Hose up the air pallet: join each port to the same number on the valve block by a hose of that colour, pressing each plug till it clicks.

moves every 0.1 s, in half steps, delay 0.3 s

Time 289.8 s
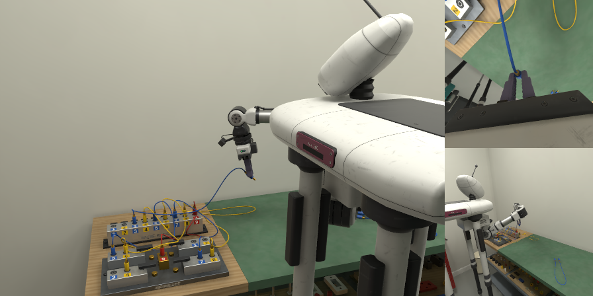C517 R523627582514599498518500598012e601576559

R449416459509524526500e496490496
R443420454509524526500e484494502
R435428448509524524500e472492505
R426444444511524522500e458496509
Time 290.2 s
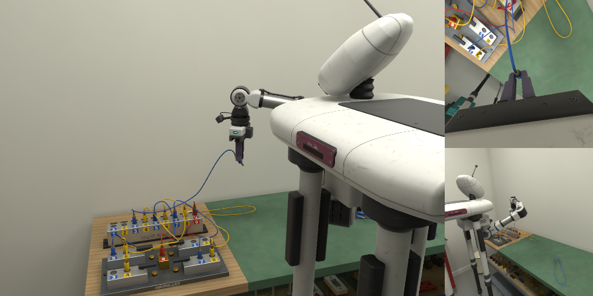C517 R514610574496600501534500594012e602574557

R420462440511524520500e444504516
R414486438511524520500e434508518
R414506438512524518500e427514520
R416524438512524518500e424512514
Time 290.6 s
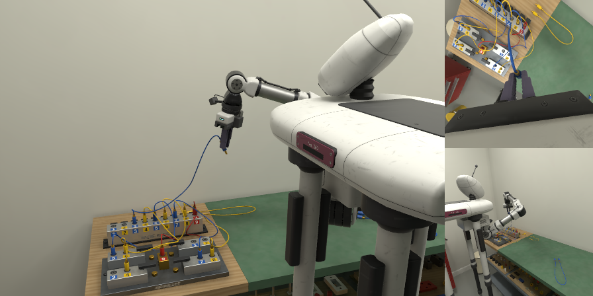C517 R499596563481597512551500586012e596572558

R418538442510524516500e418516510
R420546444510524514500e416508502
R423548446512524512500e410508498
R425548446512524512500e402512493
